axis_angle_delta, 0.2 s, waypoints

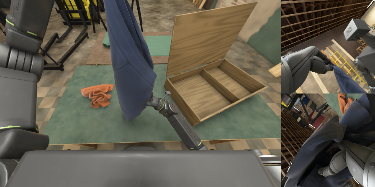R 386 1 333, 12 42 90, 24 87 -44, 54, tips 13 6 105, 19 72 106, 5 73 105, -9 34 56, -18 33 51. L 389 53 662, -46 -65 -61, 35 50 -80, 0, tips 12 -33 105, 18 -43 106, 3 -42 107, -10 -38 102, -23 -39 92. Base. Head 0 56. Camera 125 0 679, 56 0 -83, 0 -100 0

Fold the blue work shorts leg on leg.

right position: 0.0 -0.2 0.4; rotation: 1.00 -0.06 0.03 0.1; gripper: 5.4; thumb: 0.0 0.0 0.0; index: 0.0 0.0 0.0; middle: 0.0 0.0 0.0; little: 0.0 0.0 0.0
left position: 0.0 0.0 0.0; rotation: 0.71 0.52 -0.48 0.1; thumb: 1.0 -4.6 -3.5; index: -0.4 2.6 -1.6; middle: 0.3 1.7 -1.1; ring: 0.0 0.0 0.0; little: 0.0 -0.1 0.0
base: 0.0 0.0 0.0
